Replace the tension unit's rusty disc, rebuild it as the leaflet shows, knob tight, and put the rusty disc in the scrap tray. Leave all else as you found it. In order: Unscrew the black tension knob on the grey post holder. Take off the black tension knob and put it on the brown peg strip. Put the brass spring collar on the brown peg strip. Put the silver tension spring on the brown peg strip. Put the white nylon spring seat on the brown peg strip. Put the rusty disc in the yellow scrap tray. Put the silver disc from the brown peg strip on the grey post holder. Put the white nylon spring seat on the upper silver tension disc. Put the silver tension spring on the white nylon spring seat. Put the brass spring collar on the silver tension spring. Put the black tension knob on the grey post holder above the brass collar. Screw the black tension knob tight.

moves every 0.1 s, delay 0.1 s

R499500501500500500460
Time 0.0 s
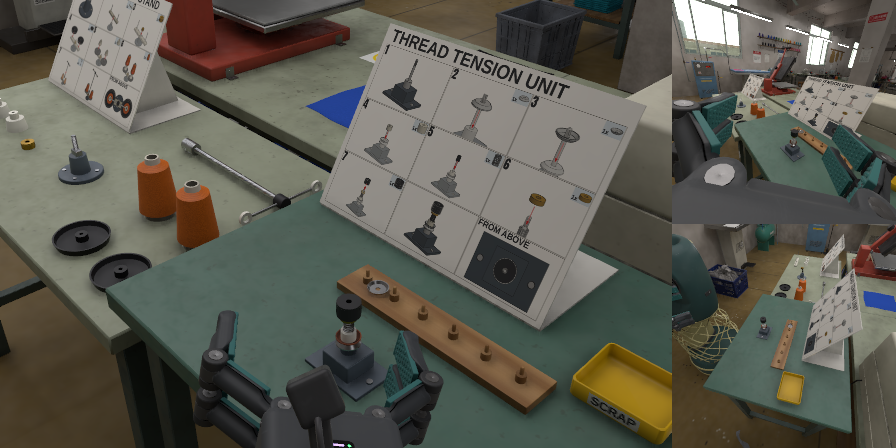C533 R492590344492507599597522506112e443632189

R500502509495497497460
R501505522488494493460
R502507534482491490460
R502508539479489488475
R502509540478488487500
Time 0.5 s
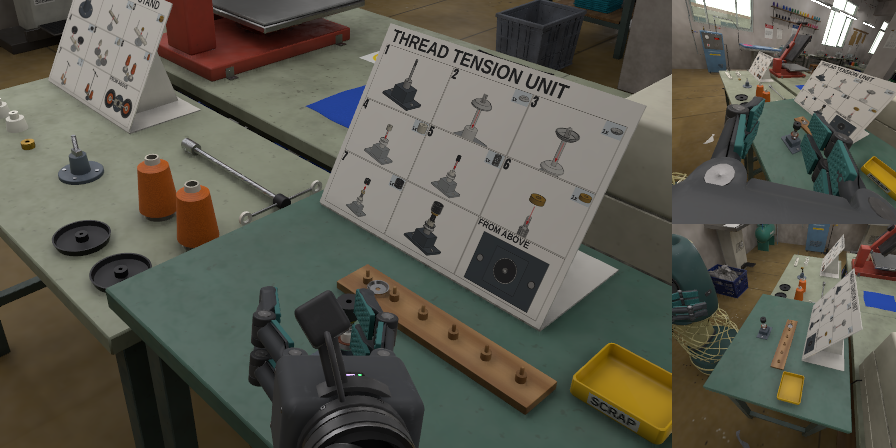C533 R493593355484528595598512513049e456626196

R502509541477488487500
R502508541477488487500
R501508540477489486500
R501508540477489486500
R502508540478488487500
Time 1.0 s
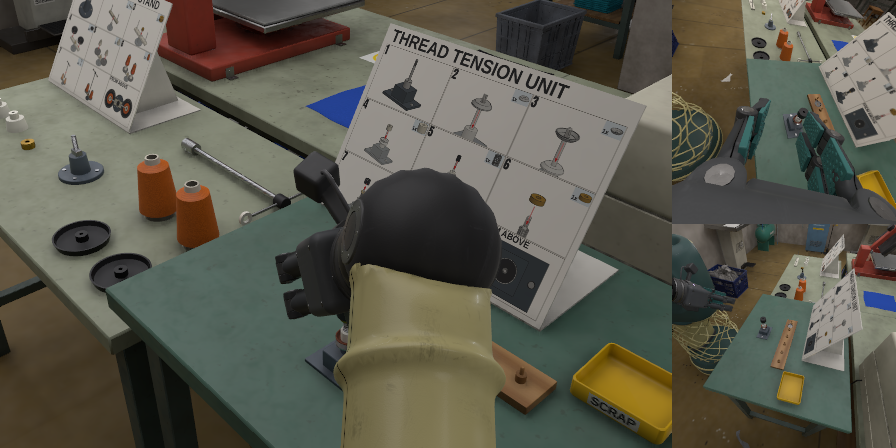C533 R494598376477569569594498534046e489615227

R502509540477488487500
R502508541477488486500e531470579
R502508541477488486500e524471578
R502508541476488485500e517467579
R502510540477488486500e506456571
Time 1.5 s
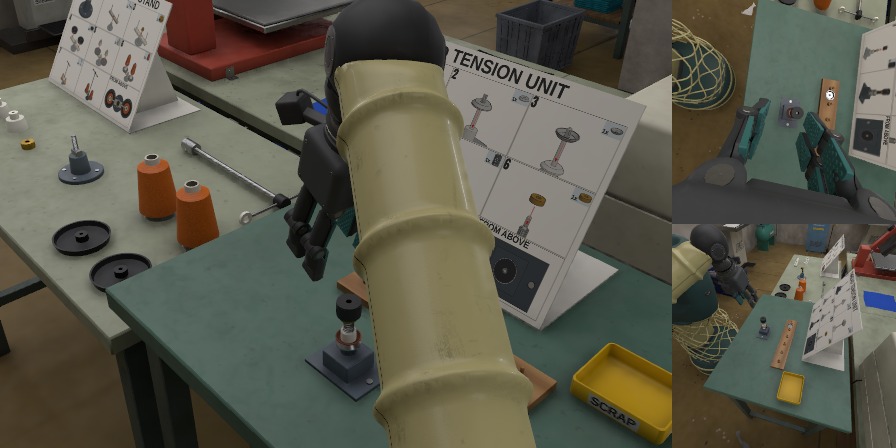C533 R496603398486595529582495557046e507599268

R502515535480489488500e497453556
R502518525485492490500e492459539
R501519513492496494500e492472518
R500517504e494484501
R500509500
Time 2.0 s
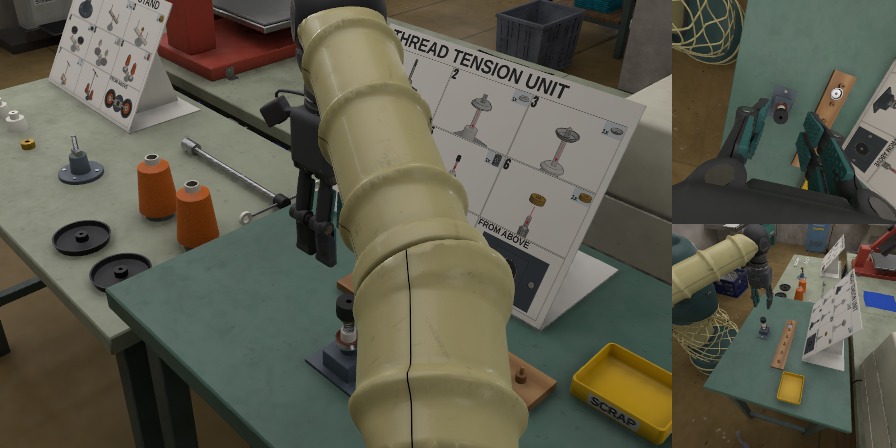C533 R497612412500600500573500569046e507579294

hold
hold
hold
hold
hold
R502508498
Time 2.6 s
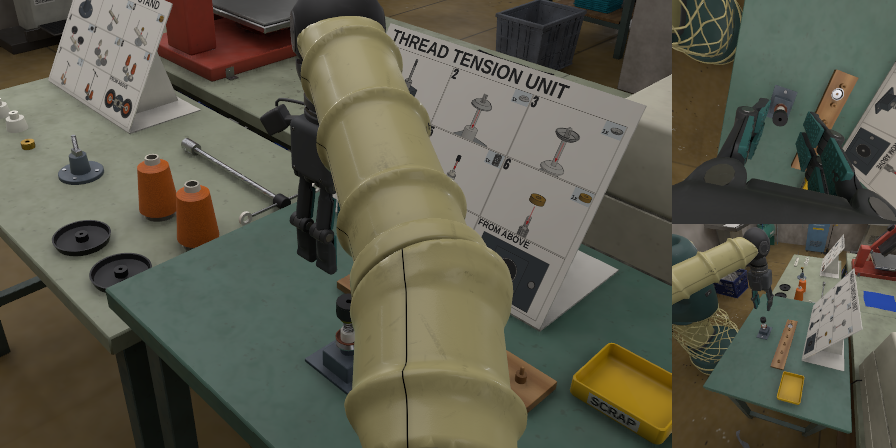C533 R497613412500600501573500569046e506578294

R504516495
R506523493
R506525493e504513491
R504525495e504514493
R503524496e503512495
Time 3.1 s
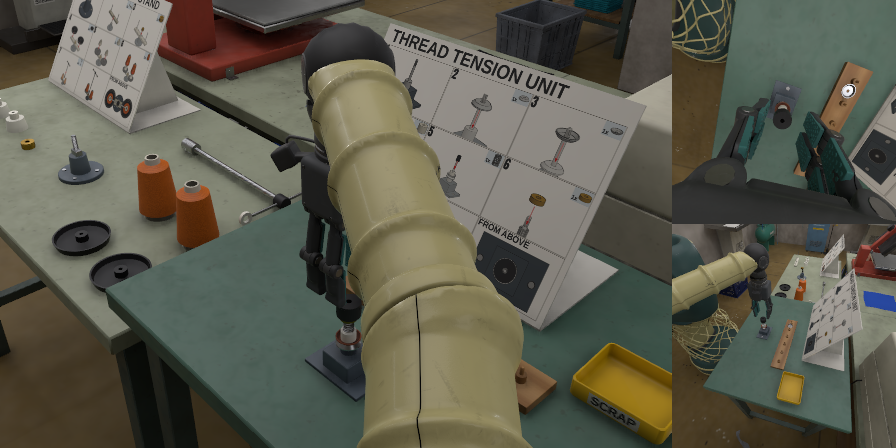C533 R500624409500600501573500569046e507582290

R502519498e502508497
R500514500e502506499
R499507500
R500502500
hold
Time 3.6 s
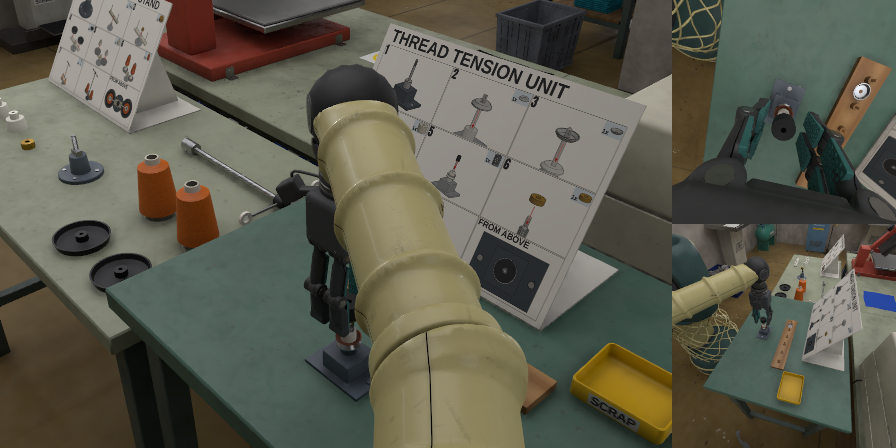C533 R500632408500600501573500569046e508586288

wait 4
R499499501
hold
hold
hold
R500500500500500500467
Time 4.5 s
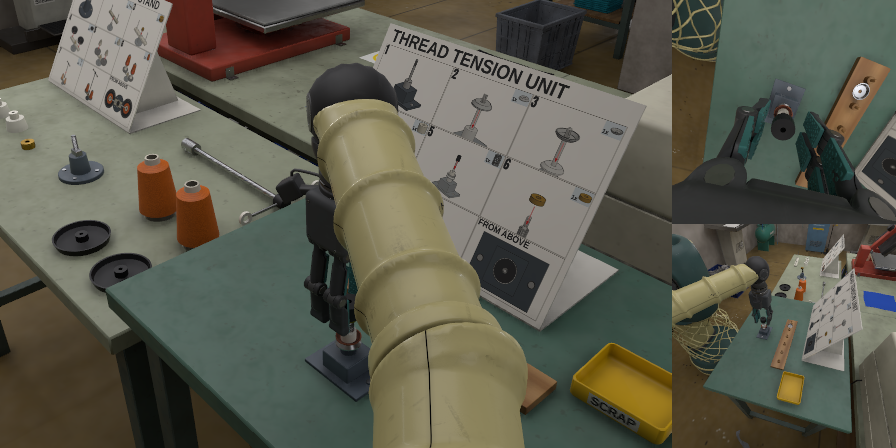C533 R500631409500600501573500569046e508586288

hold
hold
hold
hold
hold
R500499501500488499500
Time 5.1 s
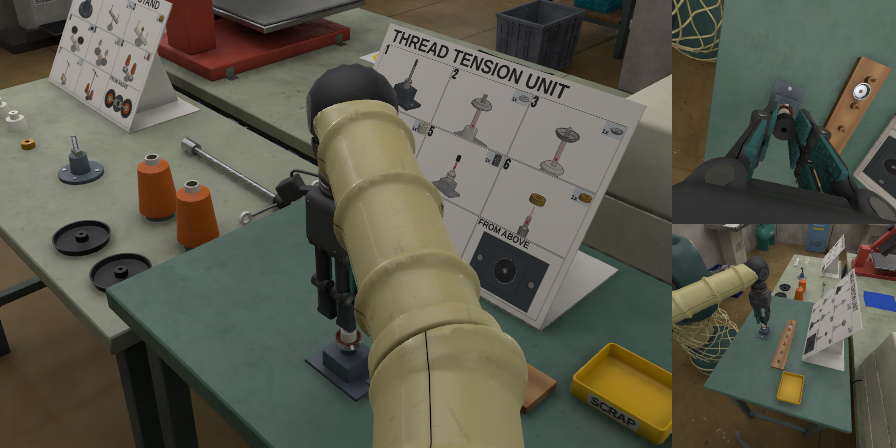C533 R500631408500600501573500569024e508586288

R500499501500468499500e502505502
R500499501500454499500
R500499501500450499500e503509502
R500499501500449499500
R500499501500448499500e503510502
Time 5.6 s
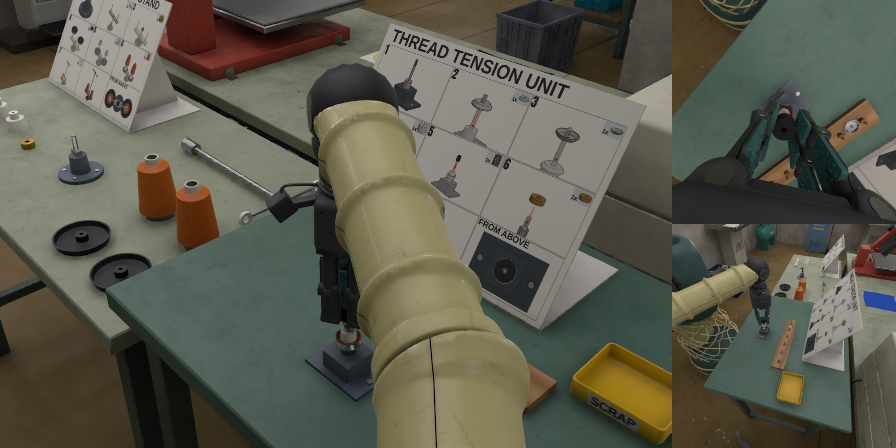C533 R500631408500600500522500598024e509589289

R500499501500449499500
R500499501501449499500e502508501
R500499501501449499500
R500499501501449499500e502508502
R500499501501449499500
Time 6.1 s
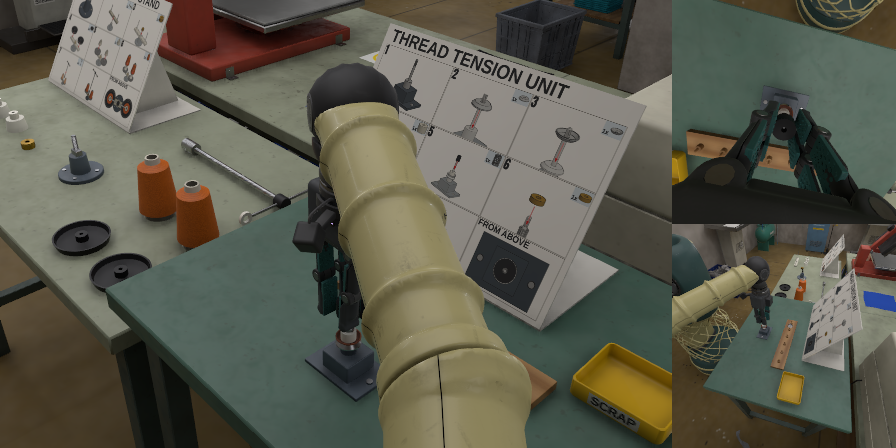C533 R500631408499600500432500574024e510593290

R500499501501449499500e502508502
R500499501501449499500
R500499501501449499500e502508501
R500499501501450499500
R500499501501450499500e502509501
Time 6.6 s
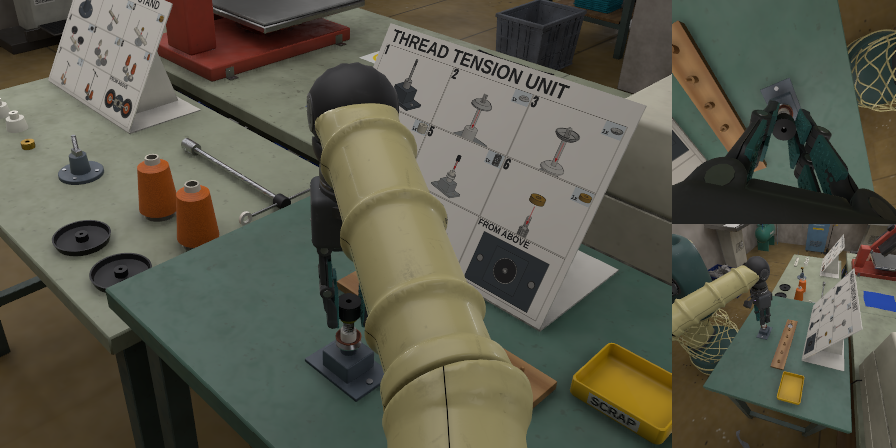C533 R500631408500600500401500486024e512597291

R500499501501449499500
R500499501501449499500e502509501
R500499501501449499500
R500499501501450500500e501506500
R500499501501450500500e501507500
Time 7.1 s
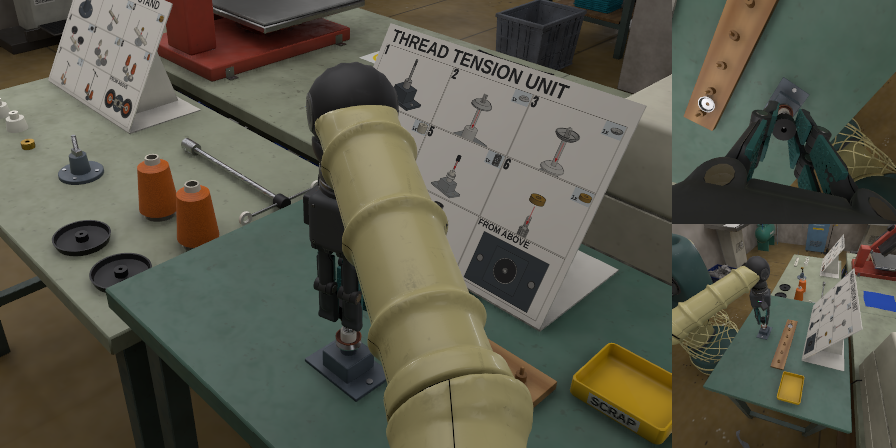C533 R500631408500600499455499411024e512601292

R500499501501450500500e501507500
R500499501501450500500e501506500
R500499501501450500500e502509500
R500499501501449500500
R500499500501449500500e501506500
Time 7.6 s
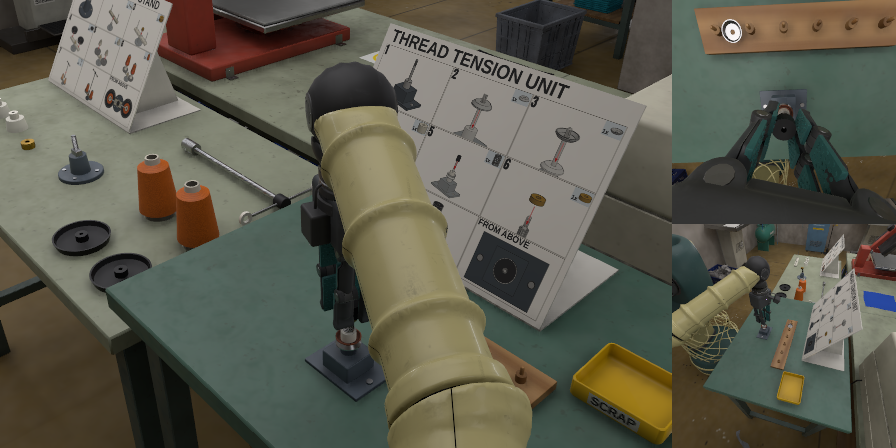C533 R500631408500600499547499411024e513604293

R500499500501450500500
R500499500501456500500e501507500
R500499500501475500500
hold
hold
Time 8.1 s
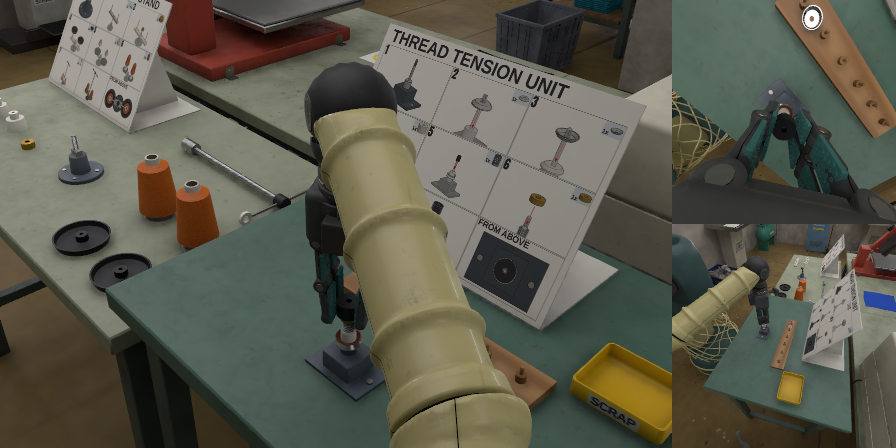C533 R500631408500600500596500471024e514607294

R500499501500500500514
R500499500500500500513
hold
hold
R499500501500501500500
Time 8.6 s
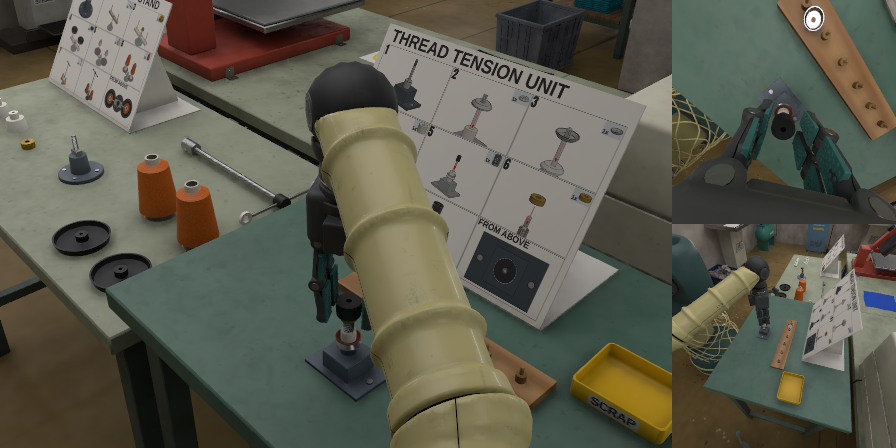C533 R500631408500600500596500472037e514607294

R499500501500516500500
R499500500500537500500e499496498
R500499500501549500500
R500500500501551501500e499496498
R499499500500551501500
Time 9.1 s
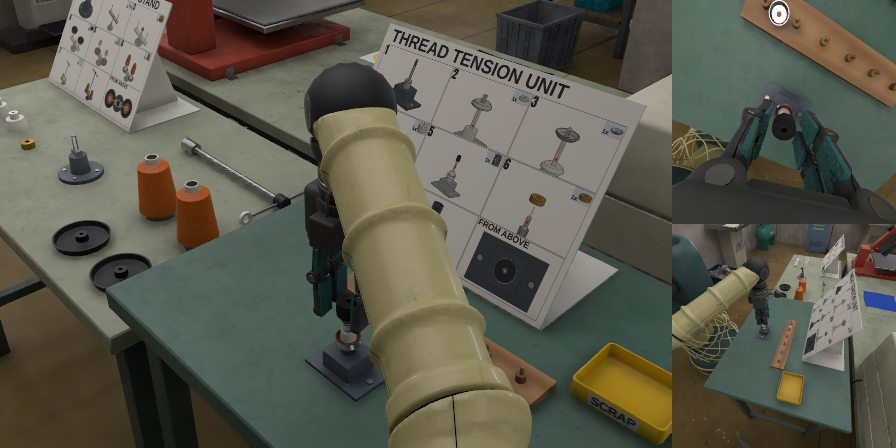C533 R500631408500600500573500432037e513605293

R499500500500552500500e499494499
R499499501500551500500
R499500501500551501500e499495499
R500499500500552500500
R500499500500551500500e499495498
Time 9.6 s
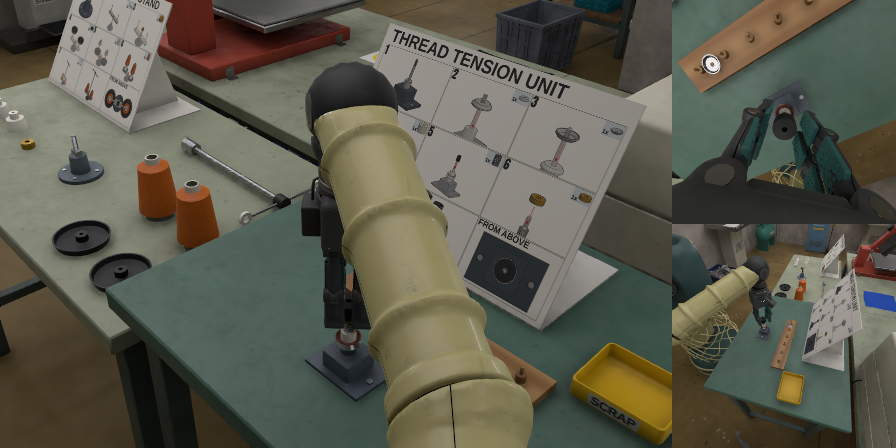C533 R500631409500600500484500401037e513602292

R499499500500551500500
R500501500500552501500e498493499
R500499500500551501500e498493499
R499499500500552500500e499495499
R499499501500551500500
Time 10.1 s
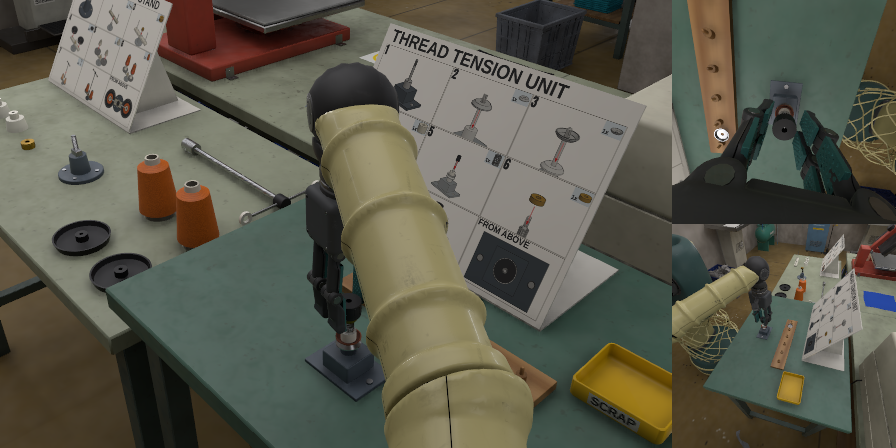C533 R500631408500600500409500458037e512598291

R499500501500551500500e498492499
R500500500500551500500e498493499
R500500500500551501500e498493498
R500499500500552501500e498493498
R499499500500551500500
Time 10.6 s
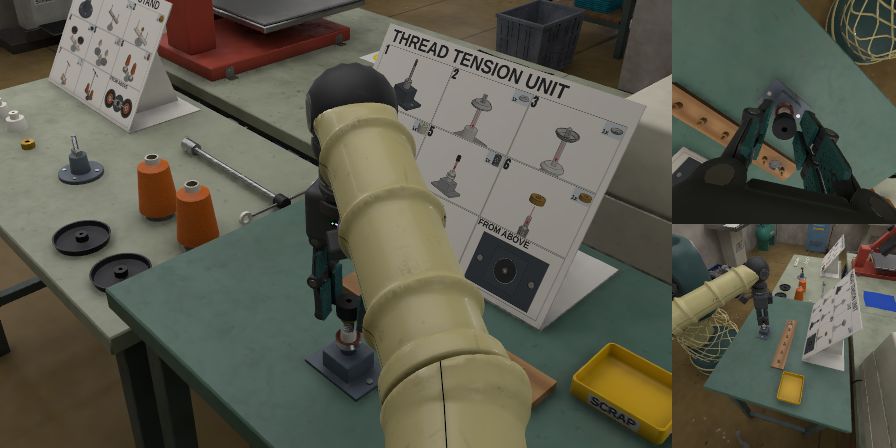C533 R500631408500600500415500553037e511594290

R499500501500552500500e498492499
R499499501500551500500e499495499
R500500500500551500500
R500499500500552500500e498493498
R499498500500551501500
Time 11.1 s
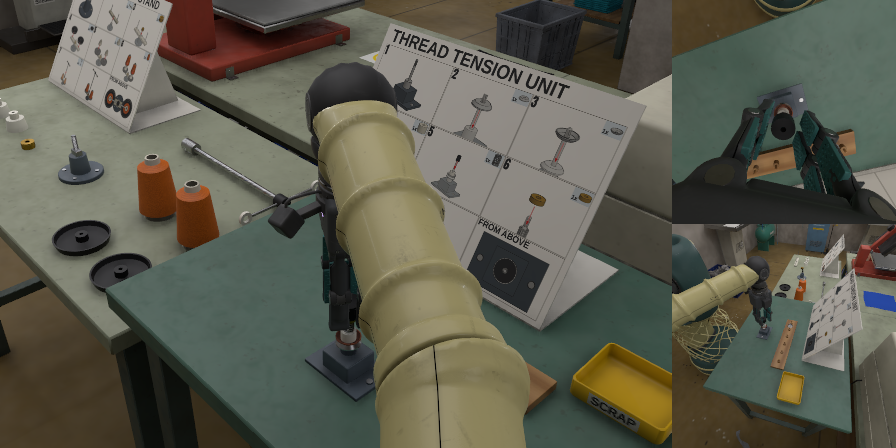C533 R500631409500600500496500600037e509589289

R499500500500551501500e497492498
R500500500500552500500
R500499501500550500500e497491498
R499499500500536500500
R499500500500516500500
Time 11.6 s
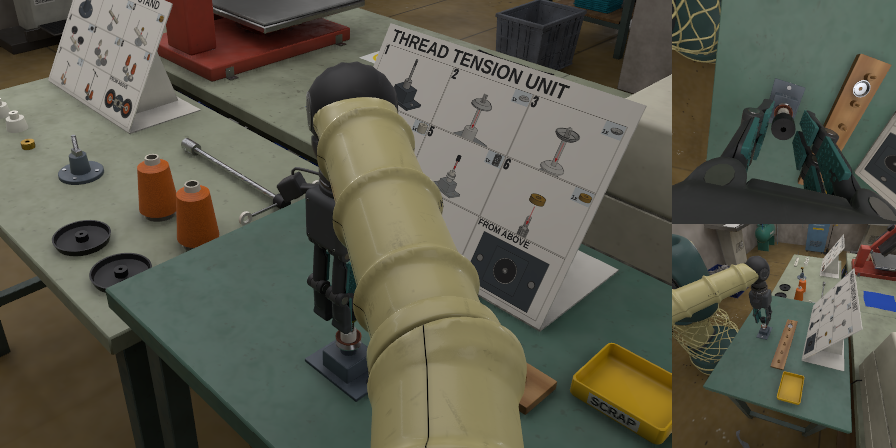C533 R500631409500600500580500560037e508585289

R500500500
hold
R500500500500499500480
hold
hold
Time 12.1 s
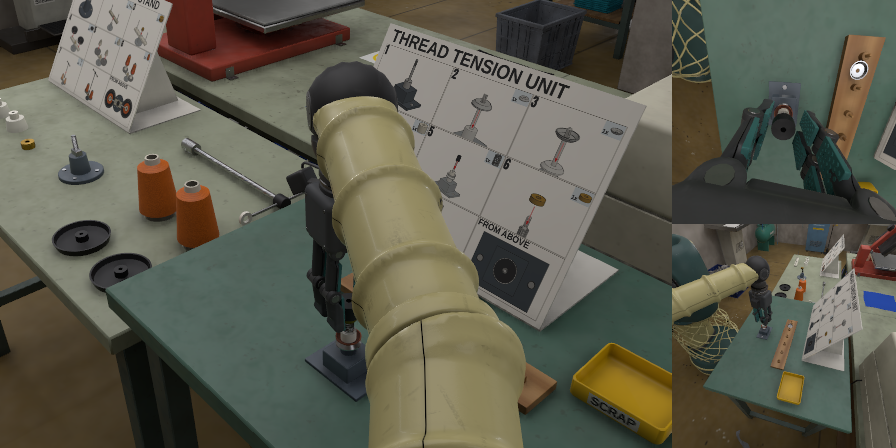C533 R500631408500600500588500548037e508584289

hold
hold
R500500501500485500500e502505500
R500500500500464500500
R500500500500451499500e503510500
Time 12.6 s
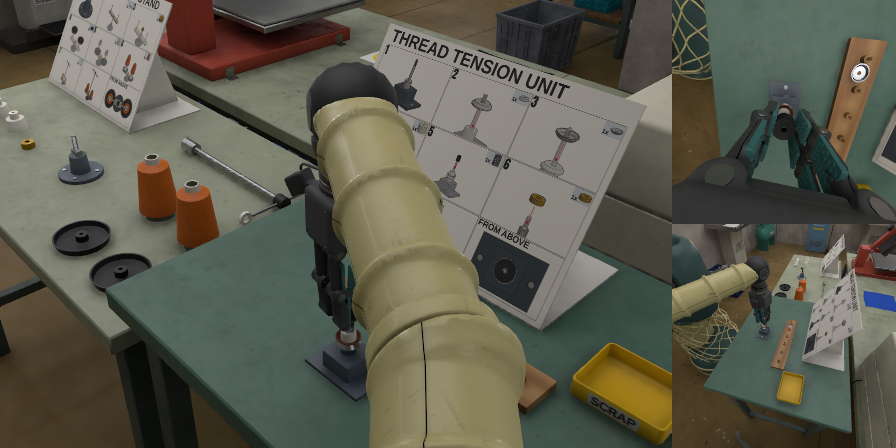C533 R500631408500600500583500556024e508585289

R500500500501448499500
R500500500501448500500e503510501
R500500501500448499500e504511501
R500500501500448499500
R500500501501448499500e502508501
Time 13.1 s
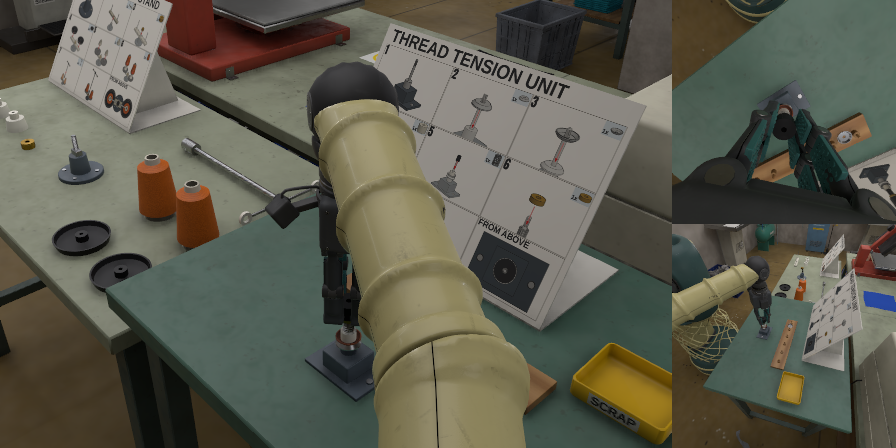C533 R500631408500600500502500600024e510590289

R500500500501449499500
R500500500501449500500e502508501
R500500500500448500500e503511501
R500500501500448499500
R500500501501449499500e502508501
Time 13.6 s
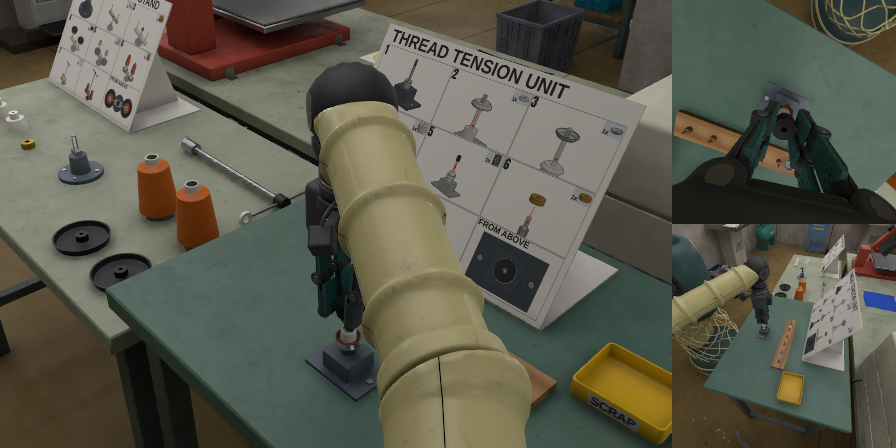C533 R500631408500600500418500557024e511594290

R500500501501449499500
R500500500500449499500e502508501
R500500500500449499500
R500500500500448499500e502508502
R500500501500449499500
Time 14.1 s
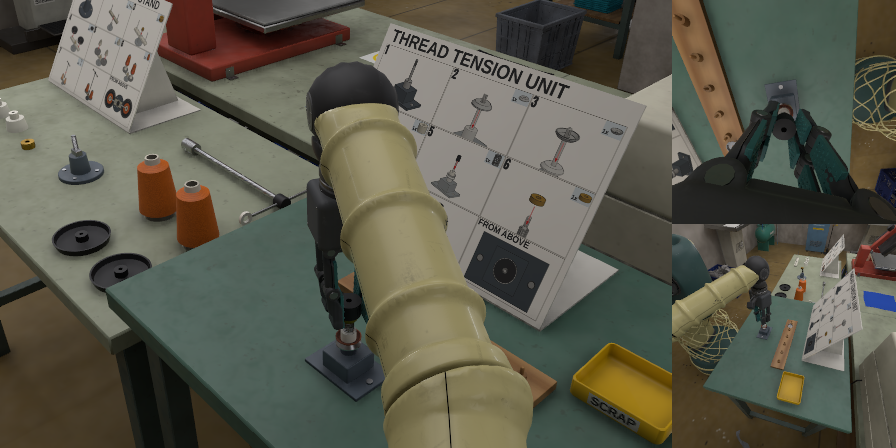C533 R500631408500600500407500464024e512598291

R500500501500448499500e502509502
R500500500501448499500
R500500500501448499500e501507501
R500500500501449499500
R500500500501448499500e501506501
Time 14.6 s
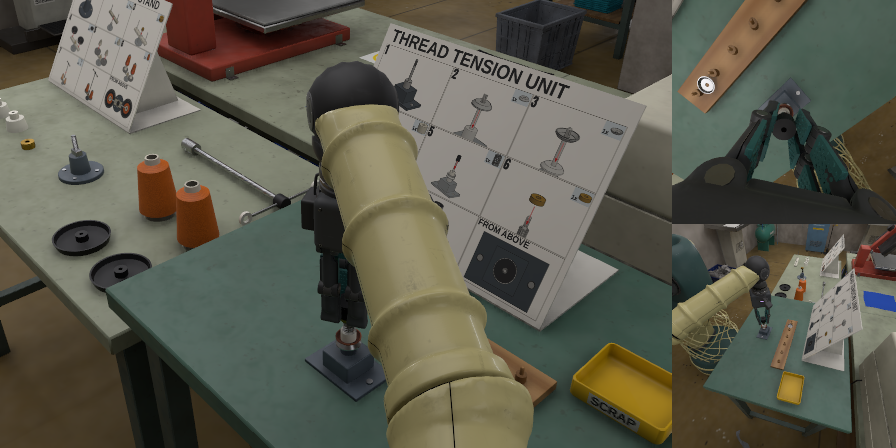C533 R500631408500600500478500403024e513602292

R500500500501448499500e501507501
R500500500501448500500e501507502
R500500500500449500500e502509502
R500500500501448499500
R500500500501449500500e501507501
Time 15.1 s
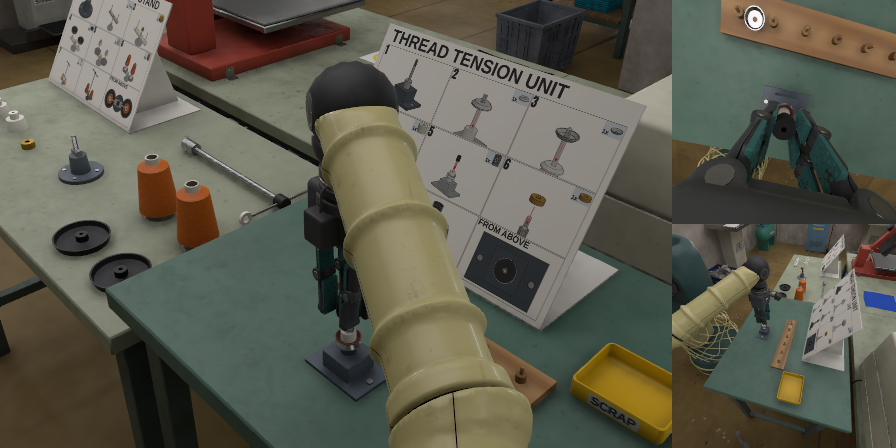C533 R500631408500600500569500427024e513606293

R500500500500464500500
R500500500500485500500
hold
hold
R500500500500500500514
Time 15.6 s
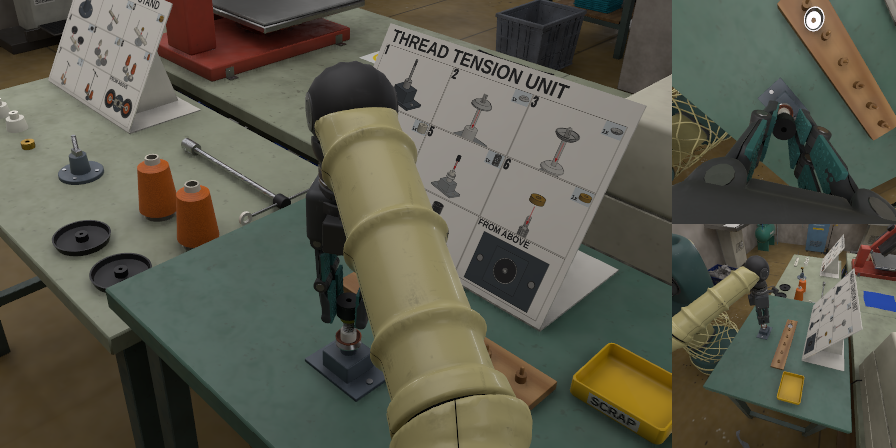C533 R500631408500600500596500472024e514607293

R500500500500500500512
hold
hold
R499500500500507500500
R499500500500526500500e499496499
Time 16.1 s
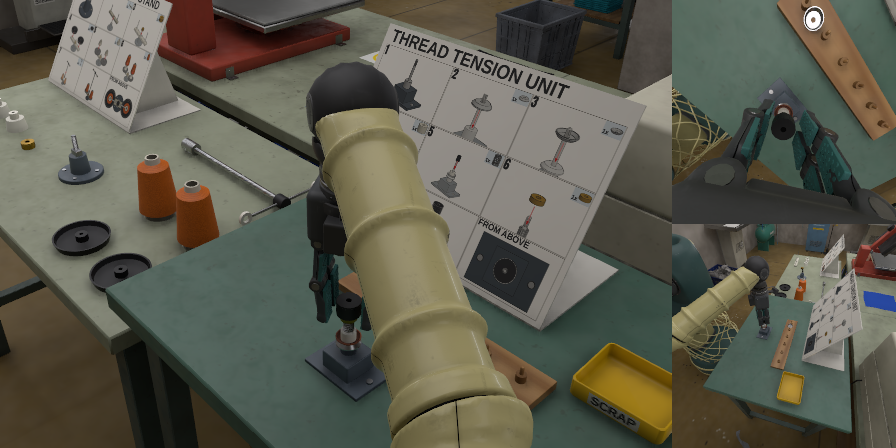C533 R500631408500600500596500470036e514607293

R499499501500543500500e499495499
R499499501500551500500e499494499
R499500500500552500500e499494498
R500500500500551500500
R500499500500551501500e499494498
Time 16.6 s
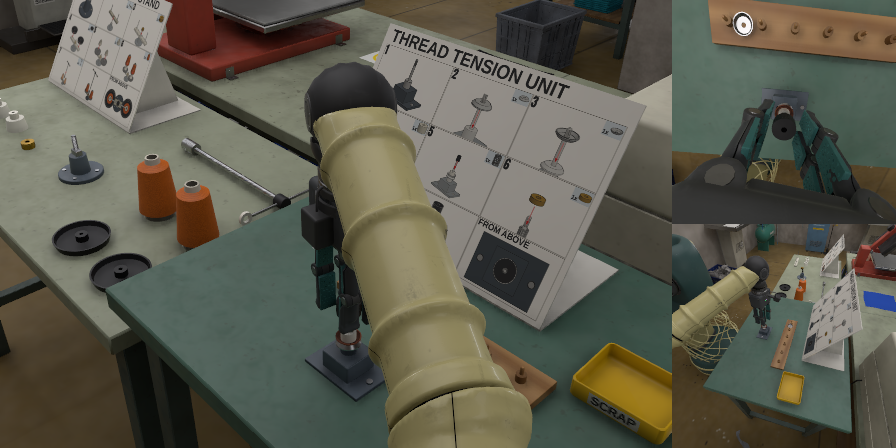C533 R500631408500600500542500409036e513604293

R499499501500552501500
R500500500500552500500e499495498
R500499500500551500500
R499499500500551500500e499495498
R499499501500552500500
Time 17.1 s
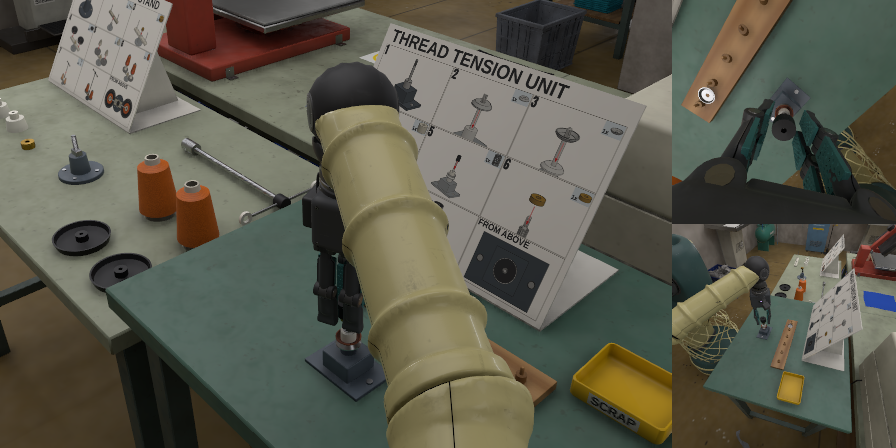C533 R500631408500600500447500415036e512601291

R499500501500551500500e499495499
R499499500500551500500
R500500500500552501500e498493498
R500500500500552501500
R500500500500552500500e498493498
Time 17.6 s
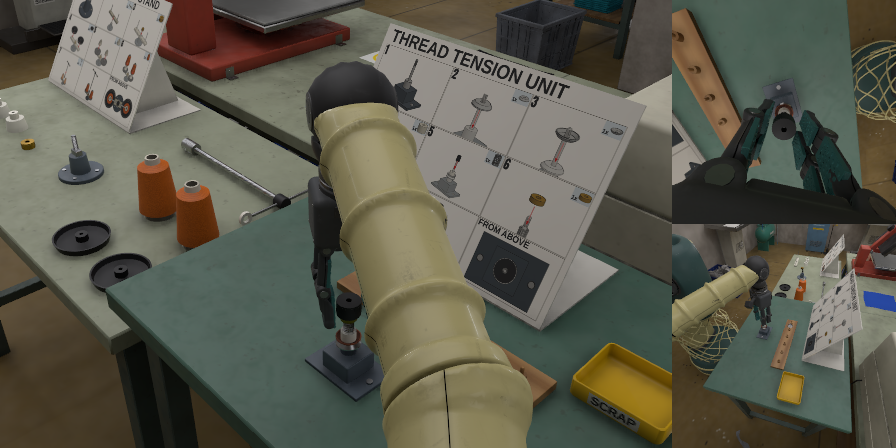C533 R500631408500600500400500496036e511597291

R499499500500552500500e499495499
R499499501500551500500
R500500501500551500500e498492499
R499500500500551500500
R500499500500551501500e498494498
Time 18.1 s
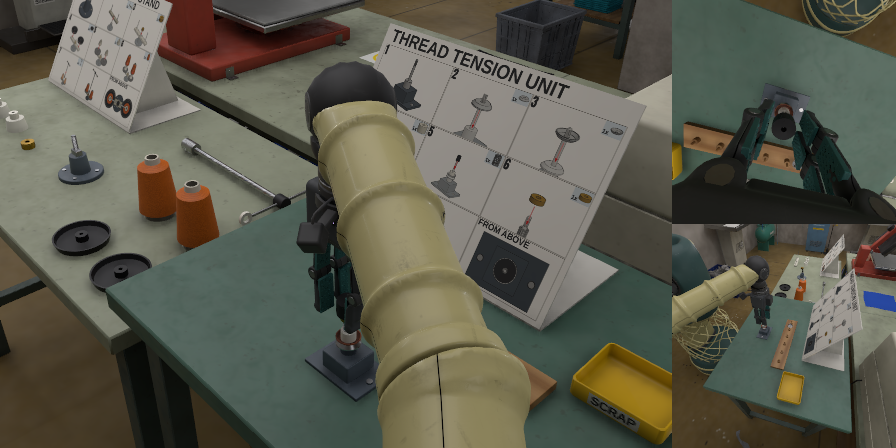C533 R500631408500600500441500581036e510593290

R499498500500552501500
R499500501500551500500e498493498
R499499500500552500500
R500500500500552500500e498493498
R500499500500551500500
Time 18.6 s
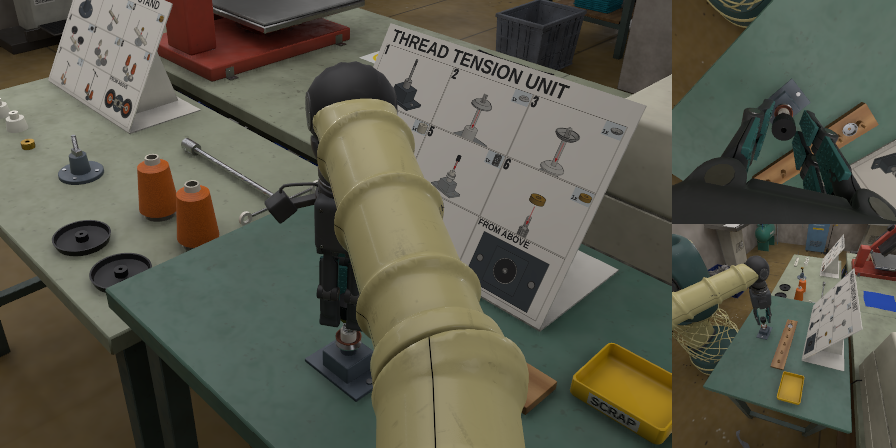C533 R500631408500600500535500594036e509588289

R500500501500551500500e498494498
R499499500500545500500
R500500500500525500500
R500499500501508500500
hold
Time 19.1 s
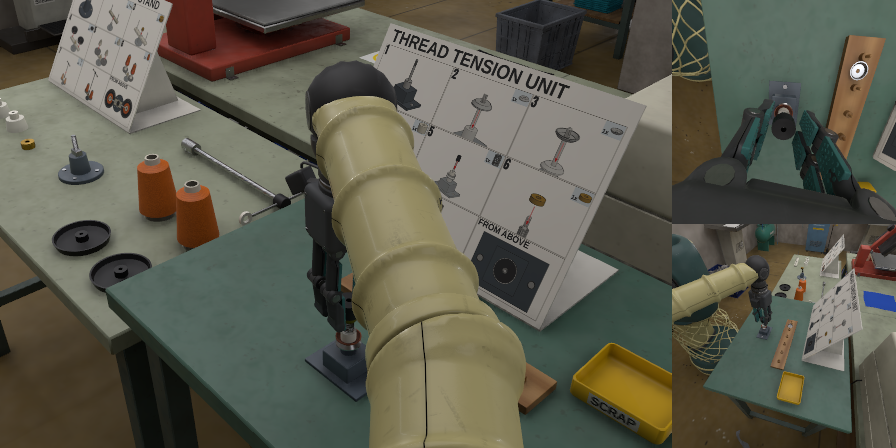C533 R500631408500600500588500548036e508584289

R499500500500500500500
hold
hold
R500500500500500500481
hold
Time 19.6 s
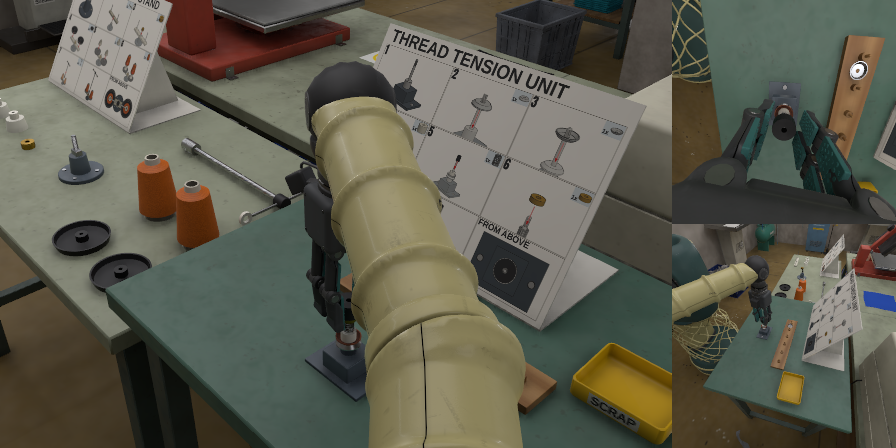C533 R500631408500600500588500548036e508584288

hold
hold
R499499501500493500500
R499499501500474500500e502506501
R499499501500456500500
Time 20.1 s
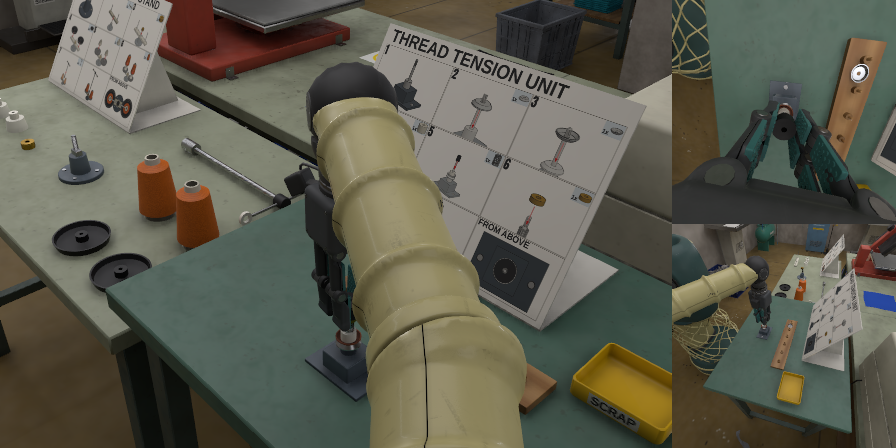C533 R500631408500600500583500556024e508584288

R499499501500449499500e503509502
R499499501500448499500
R499499501500448500500e503509501
R499499501500448500500e504512502
R499499501500448500500
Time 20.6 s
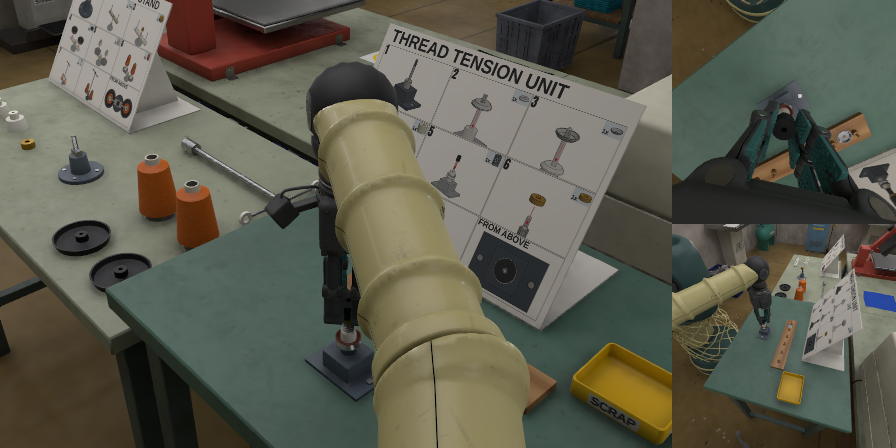C533 R500631408500600500502500600024e509589289

R499499501500449499500e502507501
R499499501500449499500
R499499500500449500500e503510501
R499499500500448500500
R499499500500448500500e502508502
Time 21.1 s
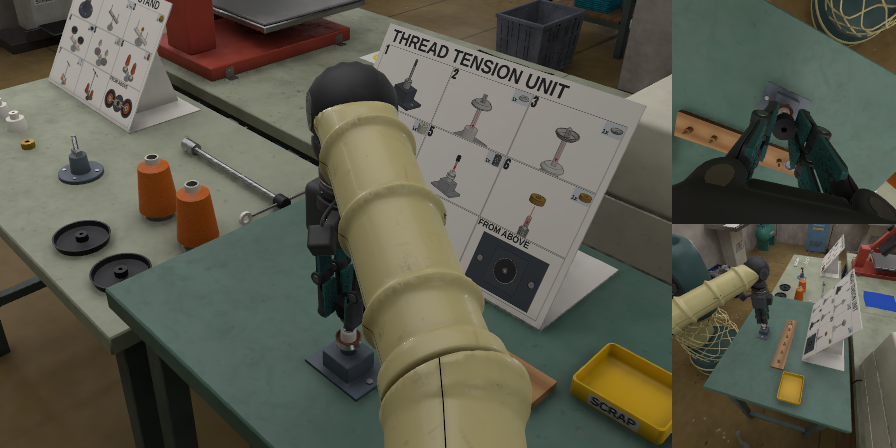C533 R500631408500600500418500558024e511593290

R499499501500448499500
R499499501500448499500e502508502
R499499501501449499500
R500499500501448499500e502509501
R500499500500449499500
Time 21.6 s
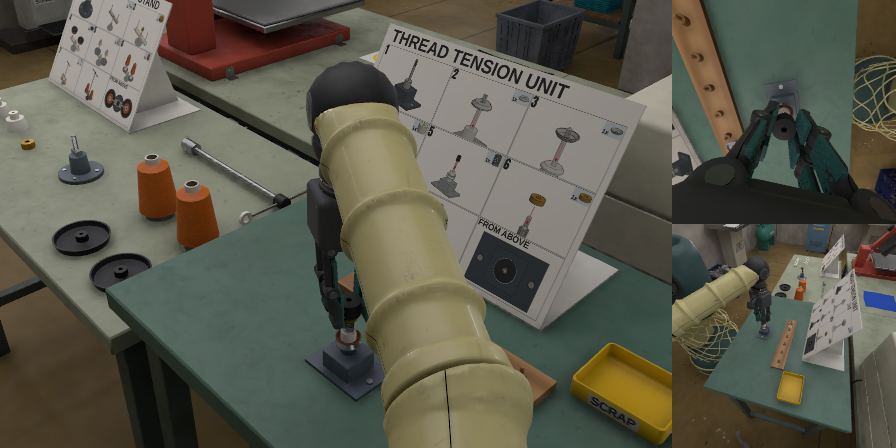C533 R500631408500600500407500464024e512597291

R500499500500449499500e502508502
R499499500500448499500
R500499500501448499500e501507501
R500499500501449499500
R500499500501449500500e501507502
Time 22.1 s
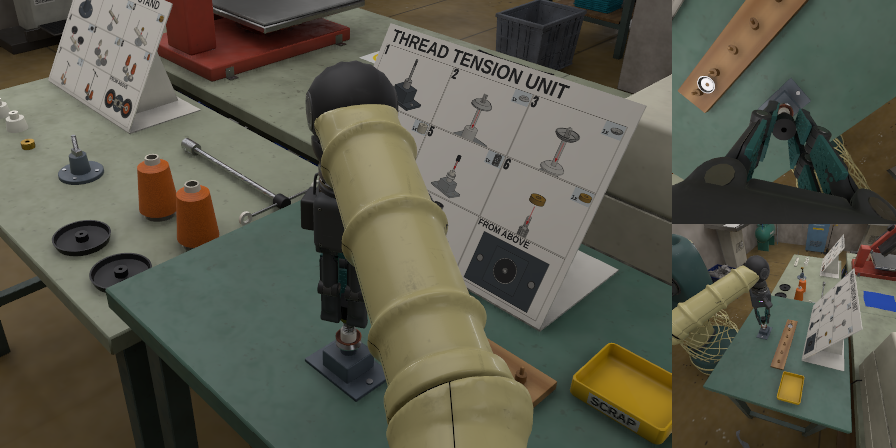C533 R500631408500600500478500402024e513601292

R500499500501448500500e502509502
R500499500501449499500
R500499500501449499500e501506501
R500499500500448500500
R500499500500448500500e501507502
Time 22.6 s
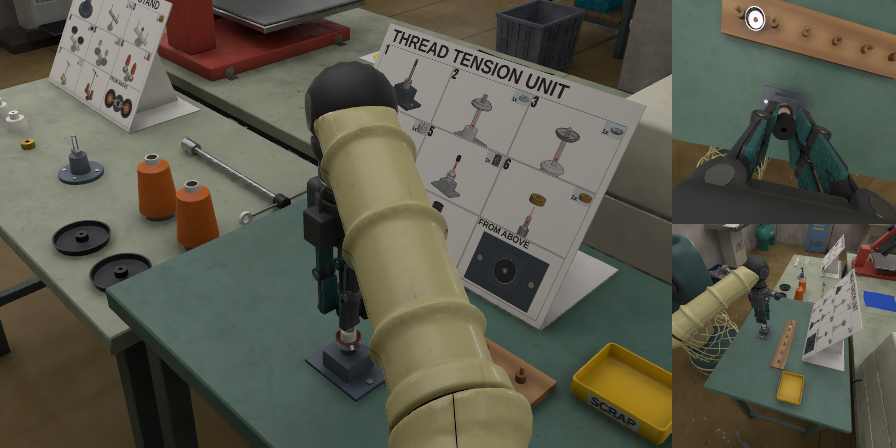C533 R500631408500600500569500428024e513605293

R500499500500455500500
R500499500500475500500
R500499500500492500500
hold
hold
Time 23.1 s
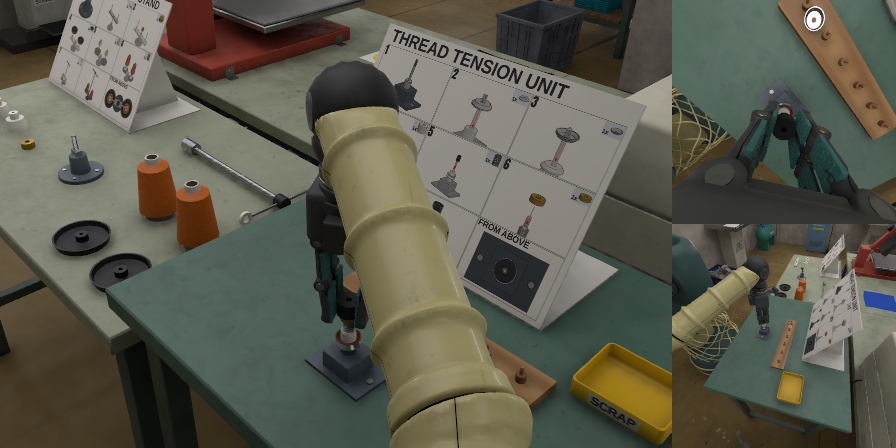C533 R500631408500600500596500472024e514607293

R500499500500501500514
R500499500500501500512
R499499500500500500500
hold
R499500501500506500500e500501502
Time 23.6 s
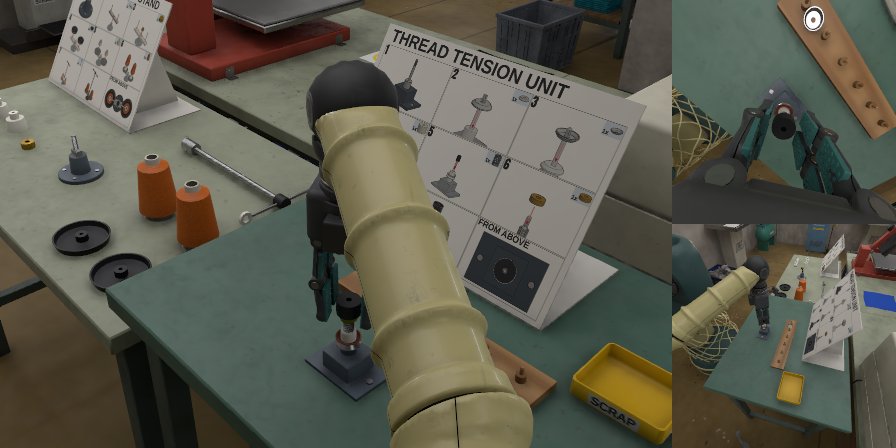C533 R500631408500600500596500472036e513606293

R500500501500526500500e500500500
R500500500500544500500
R499499500500551500500e499493497
R499499500500551500500e499495499
R500500501500551500500e499495499
